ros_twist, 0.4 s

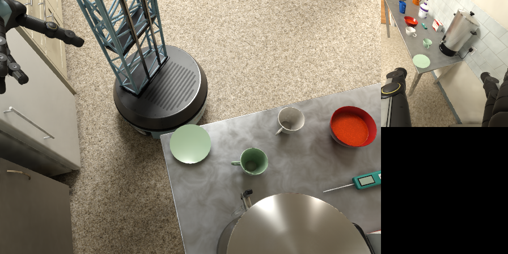R 195 -502 1236, 90 -5 -42, 14 -90 41, 152, tips 0 -93 176, 30 124 157, 0 90 178, -30 124 157. Camera 697 -659 1749, -23 31 -92, 85 52 -4

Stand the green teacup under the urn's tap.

twist: {linear: {x: 0.056, y: 0.005, z: -0.021}, angular: {x: 0.03, y: 0.01, z: -0.10}}
gripper: {position: 0.145}
thumb: {thumb_x: 0.000, thumb_y: 0.021, thumb_z: 0.000}
index: {index_x: 0.000, index_y: 0.000, index_z: 0.000}
middle: {middle_x: 0.000, middle_y: -0.022, middle_z: 0.000}
ring: {ring_x: 0.000, ring_y: 0.000, ring_z: 0.000}
